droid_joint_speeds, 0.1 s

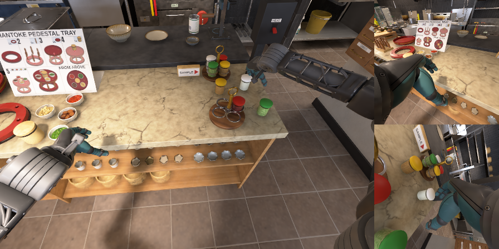R joints 76 89 -80 88 49 -58 18, 501 -725 139, -14 -50 -85, 96 -28 0, 81, tips 15 -1 124, 24 94 126, 6 95 125, -10 41 66. L joints 79 30 -80 100 45 -61 94, 619 -25 173, 12 -51 -85, -99 -15 -5, 84, tips 15 3 125, 23 -96 125, 7 -96 125, -10 -40 66. Torso joints 330. Head -41 52. Camera 217 -50 626, 47 -41 -78, -66 -75 0

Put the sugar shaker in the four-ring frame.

[-0.01, -0.21, 0.03, -0.34, 0.03, 0.07, -0.14, 0.23, 0.000, 0.060, 0.010, 0.000, -0.029, 0.000, 0.000, -0.030, 0.000, 0.000, 0.000, 0.000, 0.00, 0.00, 0.00, 0.00, 0.00, 0.00, 0.00, 0.12, 0.000, 0.000, 0.000, 0.000, 0.000, 0.000, 0.000, 0.000, 0.000, 0.000, 0.000, 0.000, 0.000, 0.00, 0.00]
